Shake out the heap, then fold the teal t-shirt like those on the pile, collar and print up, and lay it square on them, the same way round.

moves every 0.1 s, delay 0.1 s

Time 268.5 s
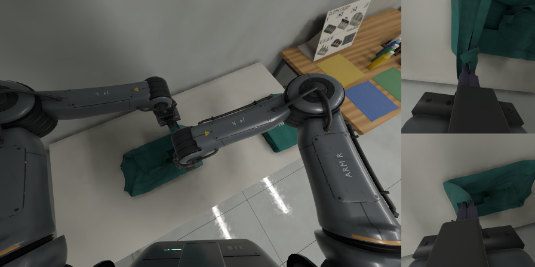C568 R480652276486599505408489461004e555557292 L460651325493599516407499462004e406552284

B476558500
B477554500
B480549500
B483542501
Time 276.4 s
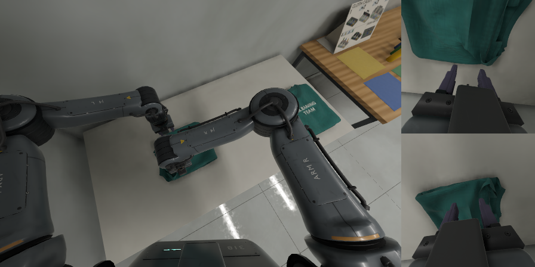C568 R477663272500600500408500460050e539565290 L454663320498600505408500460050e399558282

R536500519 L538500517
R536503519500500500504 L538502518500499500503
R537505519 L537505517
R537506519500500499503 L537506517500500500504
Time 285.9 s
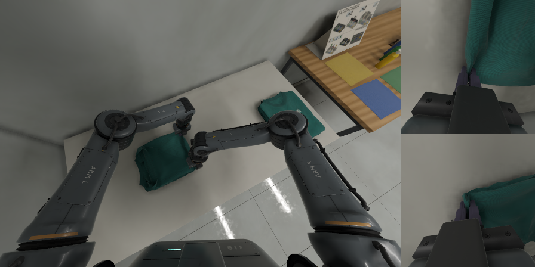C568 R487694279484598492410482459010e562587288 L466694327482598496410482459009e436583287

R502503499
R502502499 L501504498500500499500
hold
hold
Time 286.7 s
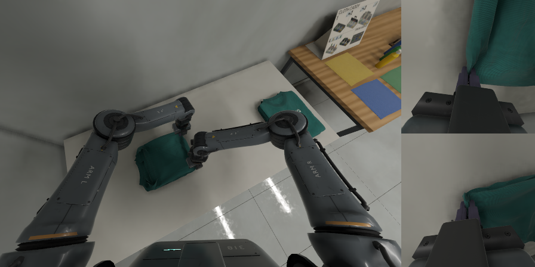C568 R487694279484599493410483459008e561587288 L466694327483598496410483459007e436582287

R499480498502500495500 L499481497501500495500
R497473498503500493500 L497472498501500493500
R495469498504500493500 L495468499502500492500
R495469497503500493500 L495469498502500492500
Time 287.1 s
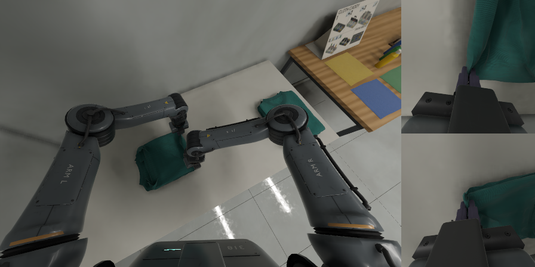C568 R487684278492600496409492459007e558582289 L465684325492600498409492459007e425576288

R496470497503500493500 L496470496502500493500
R495471497503500493500e475478501 L495470496502500493500
R493471496503500494500e471469500 L493471496502500494500
R491471495502500494500e470460498 L491471496502500494500
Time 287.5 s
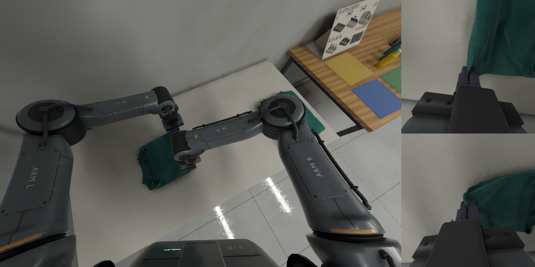C568 R484670277502600501409503459007e549573291 L463671324502600502409503459007e410568286

R491471495502500494500 L490471496502500494500
R489472495503500494500e470465492 L488472495502500495500
R488473494503500495500e469462489 L488473494502500495500e472485485
R488473494502500495500e472465487 L488473493502500494500
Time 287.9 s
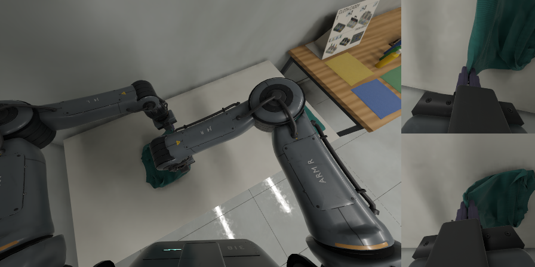C568 R480657274511599505409512459007e536556289 L458658322510599505409511460007e396561281

R488475494501500495500e475470486 L488476494502500495500
R489479494502500495500e477478486 L488480495502500496500
R491484495502500496500e483484489 L491484496501500497500
R494490497e489489492 L494489497501500498500
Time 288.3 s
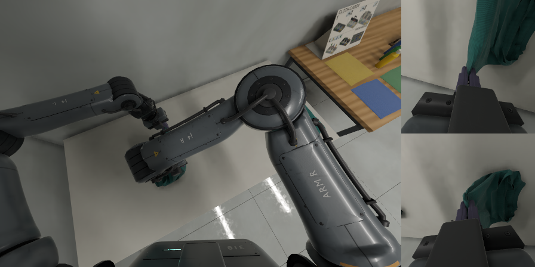C568 R475647272518598508411519460007e525543283 L453648319517598508410519460007e385556274

R498495499500500499500e494493495
L500499499500500499500
L500500500
hold
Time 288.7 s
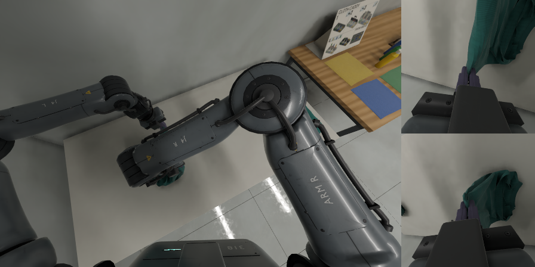C568 R474645271519598508411521460007e522540281 L452646319519598509411521460007e382555271

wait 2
R500499500 L500499500
R500496500e499496499 L500496500e500496500
R500492501e499491499 L500492500e500491500
R500487501e499487500 L500487501e500486500
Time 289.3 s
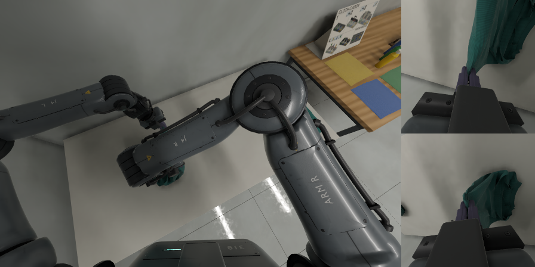C568 R474645271519598508411521460007e522540281 L452646319519598509411521460007e382555271

R500483500e499483500 L500482501e500482500
R500479500e499480500 L500478500e500480500
R500475500e500477499 L500475500e499478499
R500475500e500477499 L500476500e500478499
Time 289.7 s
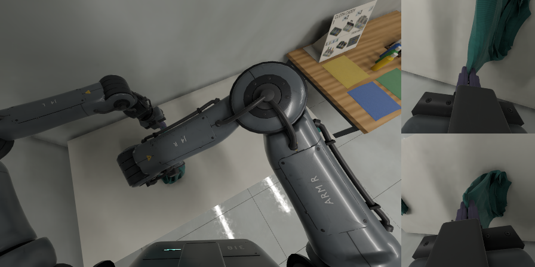C568 R474645271519598508411521460007e522540281 L452645319519598509411521460007e382555271

R500479500e500480500 L500479500e500480500
R500479500e499480500 L500479500e500480500
R500479500e499479500 L500479500e500479500
R500477500e499477499 L500477501e500477500
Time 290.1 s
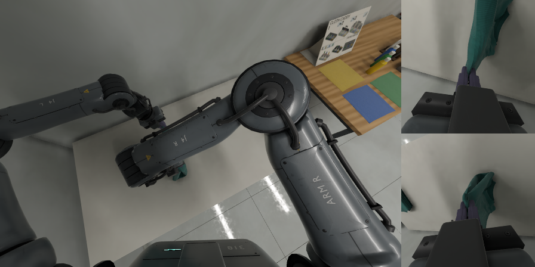C568 R474644271519598508411521460007e522539281 L452644319519598509411521460007e382555271

R500479500e499479499 L500479500e500478500
R500481500e499481500 L500481500e500481500
R500480500e499480500 L500480500e500481500
R500478501e499478500 L500478500e500478500
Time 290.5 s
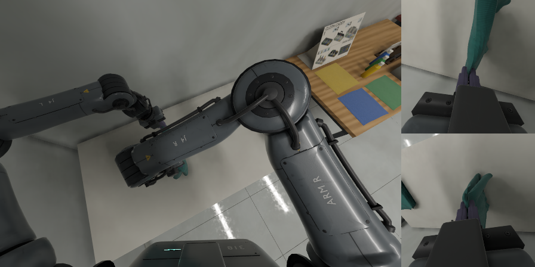C568 R473644271519598508411521460007e522539281 L452644319519598509411521460007e382555271

R500477501e500477500 L500476500e500477500
R500477500e500477500 L500477500e500477500
R500478500e499478500 L500479500e500478500
R500478500e499478500 L500478500e500478500
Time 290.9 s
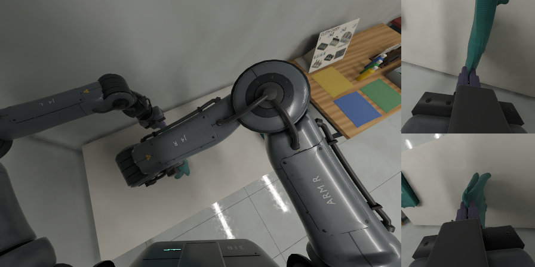C568 R473644271519598508411521460007e522539281 L452644319519598509411521460007e382555271

R501478500e500478500 L500477500e500478500
R500477500e500478499 L500477500e500478500
R500480500e499480499 L500480500e500481500
R500481500e499481500 L500481500e500481500
